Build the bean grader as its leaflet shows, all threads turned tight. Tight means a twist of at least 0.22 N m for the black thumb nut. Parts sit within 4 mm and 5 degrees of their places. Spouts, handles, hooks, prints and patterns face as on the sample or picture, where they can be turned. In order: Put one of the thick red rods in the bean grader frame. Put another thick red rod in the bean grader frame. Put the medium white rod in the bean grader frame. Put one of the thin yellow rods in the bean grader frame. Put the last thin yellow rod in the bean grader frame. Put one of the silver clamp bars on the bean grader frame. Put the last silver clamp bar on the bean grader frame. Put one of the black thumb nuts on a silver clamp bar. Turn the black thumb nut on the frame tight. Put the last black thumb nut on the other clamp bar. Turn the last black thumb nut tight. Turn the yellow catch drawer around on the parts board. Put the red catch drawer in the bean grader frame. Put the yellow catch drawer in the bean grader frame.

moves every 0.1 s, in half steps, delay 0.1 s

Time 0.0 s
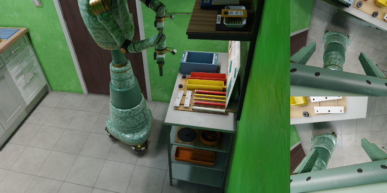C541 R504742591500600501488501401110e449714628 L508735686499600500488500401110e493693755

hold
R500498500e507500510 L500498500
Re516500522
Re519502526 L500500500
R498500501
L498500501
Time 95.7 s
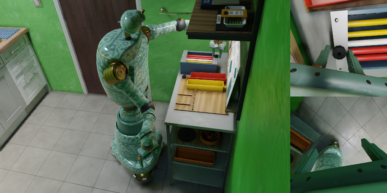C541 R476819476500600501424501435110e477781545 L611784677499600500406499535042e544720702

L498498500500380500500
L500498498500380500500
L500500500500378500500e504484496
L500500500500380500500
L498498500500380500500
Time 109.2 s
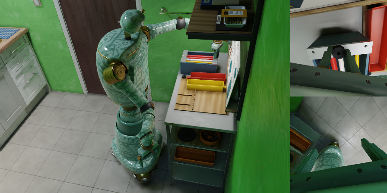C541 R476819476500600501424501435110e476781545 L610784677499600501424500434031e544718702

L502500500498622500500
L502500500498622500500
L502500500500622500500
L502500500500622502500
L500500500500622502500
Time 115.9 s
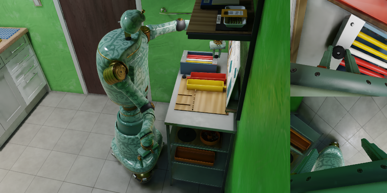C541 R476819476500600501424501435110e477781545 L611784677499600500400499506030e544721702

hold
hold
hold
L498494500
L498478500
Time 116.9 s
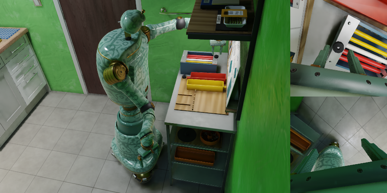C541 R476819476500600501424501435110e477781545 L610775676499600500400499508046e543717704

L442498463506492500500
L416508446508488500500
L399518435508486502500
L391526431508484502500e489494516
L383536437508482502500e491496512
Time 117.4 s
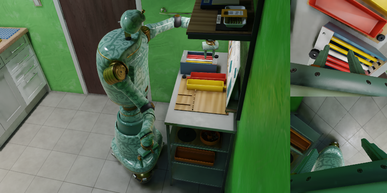C541 R476819476500600501424501435110e476781545 L586779660499600508400499496046e539716710

L380542453508482502500
L379552480508482502500
L378560504508482502500
L387560523508484502500
L397556527508486500500
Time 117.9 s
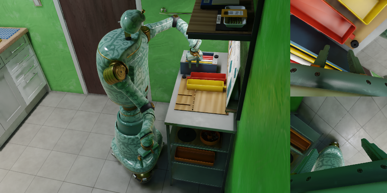C541 R476819476500600501424501435110e476781545 L558791658497599514402500482046e534719716

L423544523506490500500
L447530514504494502500
L472514507502496502500
hold
L498500502
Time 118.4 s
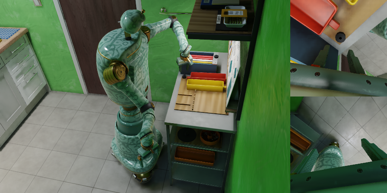C541 R476819476500600501424501435110e476781545 L546798662496598517403500476046e531722719

hold
L500502498
L502516490
L503534482
L503552484
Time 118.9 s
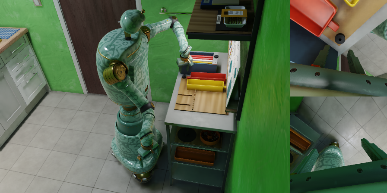C541 R476819476500600501424501435110e476781545 L546801660496598517403500476046e533723717

L502560490
L500554498
L498540502
L498520504
L500506502
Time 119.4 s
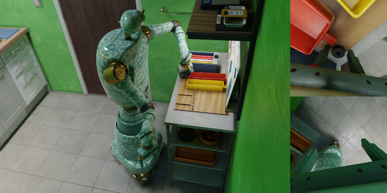C541 R476819476500600501424501435110e476781545 L546813659496598517403500476046e535729714

hold
L500498500500502498479
hold
L498500500500500500500
hold
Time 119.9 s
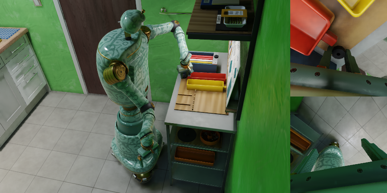C541 R476819476500600501424501435110e476781545 L546813659496598517403501477031e534729714

hold
hold
L500482498500500500490
L500458496
L502426490
L505402488500494500500
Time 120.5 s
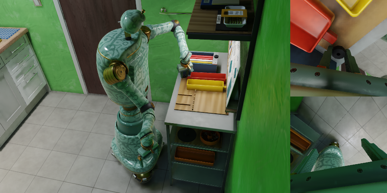C541 R476819476500600501424501435110e476781545 L546807659496598517403500477031e534725715

L514388501498476500500
L525384517496454498500
L528390535496438500500
L528402545498432500500
L516430553498436500500
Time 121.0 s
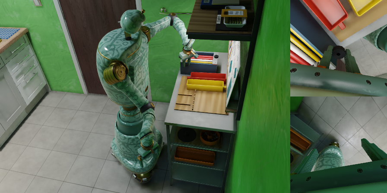C541 R476819476500600501424501435110e476781545 L552780662492599512416500446031e528714722

L503460556498446500500
L496482548500462502500
L494494536500476502500
L492504540502474502500
L487508557500464502500
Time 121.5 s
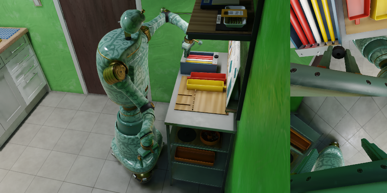C541 R476819476500600501424501435110e476781545 L552772674488599508442499419031e518713730

L484516579500452502500
L486524587502446502500
L491526574502452502500
L496518552502466502500
L497510526502482502500
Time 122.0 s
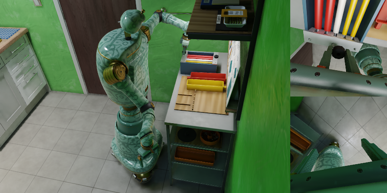C541 R476819476500600501424501435110e476781545 L550777692484599503479499402031e504716738

hold
hold
L500498500
hold
L498502498
L498508496
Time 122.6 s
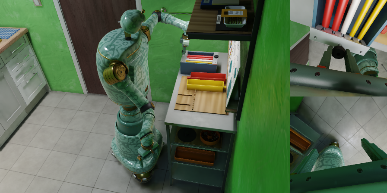C541 R476819476500600501424501435110e476781545 L549778694483598503484500401031e503716738

L498510496502500502500
L500510498
L500510498500500500500
L500510500
L498514500
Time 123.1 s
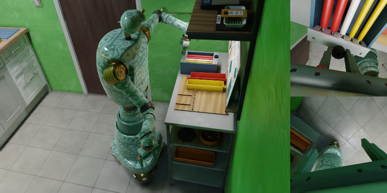C541 R476819476500600501424501435110e476781545 L549780694482598504484501401031e504716737

L500500500
hold
hold
hold
hold
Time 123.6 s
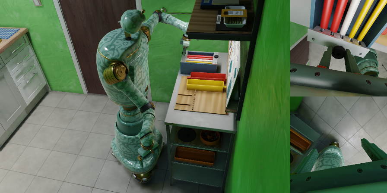C541 R476819476500600501424501435110e476781545 L550780694482598503484501401031e504716737

hold
L498500500
L496498500
hold
L498500500
L498504500
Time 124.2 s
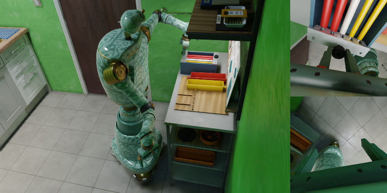C541 R476819476500600501424501435110e476781545 L549780694482598503484501401031e504716738

L498508500
L500510500
L500508500
L500508500
hold
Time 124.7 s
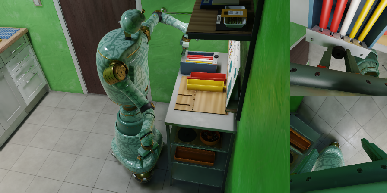C541 R476819476500600501424501435110e476781545 L549782694482598503484501401031e504716737

hold
hold
L500500500
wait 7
L500500500500500500511
hold
hold
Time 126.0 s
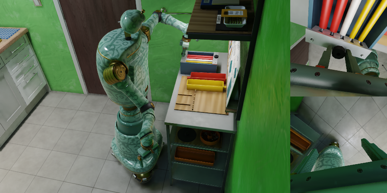C541 R476819476500600501424501435110e476781545 L549782694482598503484501401042e504716737

hold
L498498500500500498500
L500500500498500490500
L500502500495500480500
L498502500495500476500
L498500500495500478500
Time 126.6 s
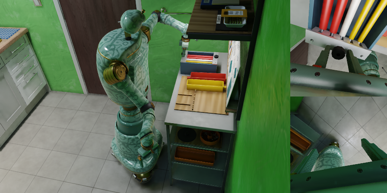C541 R476819476500600501424501435110e476781545 L549783694494600501484500401042e498716739

L500498500497500486500
hold
hold
L500500500500508500483
L500500500500548500500
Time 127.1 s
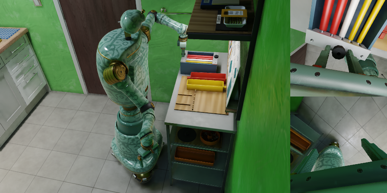C541 R476819476500600501424501435110e476781545 L549783694500600500482500402031e495716740

L500500500502592500500
L500500500502616500500
L498502500500622500500e498506502
L498502500502622500490
L498502500502620500500
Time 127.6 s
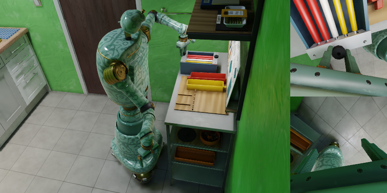C541 R476820476500600501424501435110e477782545 L549783694500600500409500458031e495717740

Re500498500 L498502500500622500500e500506500
L498502500502622500500
L498502500502622500500
L498500500502622500500
Re500498500 L498500500500620500500e498506500
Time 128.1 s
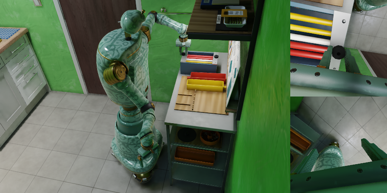C541 R476819476500600501424501435110e477781545 L549783694499600500415500552030e495717740

L498500500500622500500
L496500500502622498500
L496500500502620498500
L496500500502622500500e496506500
L496500502502622500500
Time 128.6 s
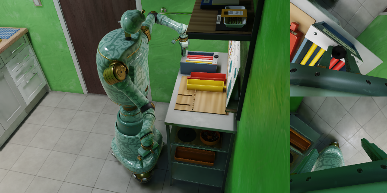C541 R476819476500600501424500435110e477781545 L549783694500600500517500599030e495718740

L496500502502622500500
L496500502502614500500
L498500502502574500500e498506498
L498500502502522500511
L498500502502454500500
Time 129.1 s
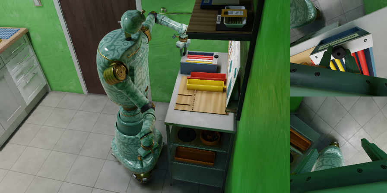C541 R476819476500600501424501435110e477781545 L549783693500600499580501560030e495719740

L498500502500404500500
L500500500500380500500
L500498500500376500500e498500498
L498498500500374500500
L500498500500376500500
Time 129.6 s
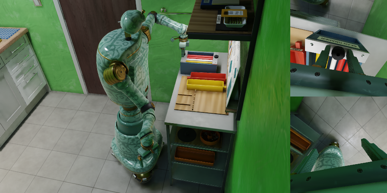C541 R476819476500600501424501435110e477781545 L549783694500600500504500600041e495719740

L500500500500374500500
L500500500500374500500e500498498
L498500500500374500500
L498500500500376500500
L500500500500374500500
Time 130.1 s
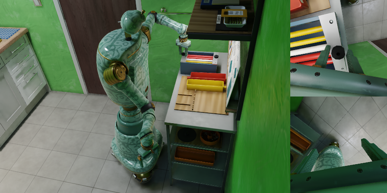C541 R476819476500600501424501435110e477781545 L549783694500600500407500536041e495717740

Re500498500 L500498498500376500500e500502500
L500498500498374500500
L500498500498374500500
L498500500500374500500
L498500498500374500500
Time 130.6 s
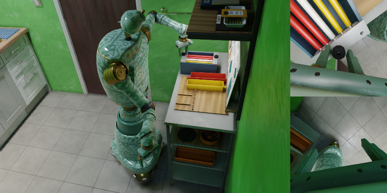C541 R476819476500600501424501435110e477781545 L549783694500600500420500441041e495716740

Re500498500 L500500500500374500500e500502500
L500500502498376500500
L500498500498376500500
L498500500500374500500
L498500500500374500500
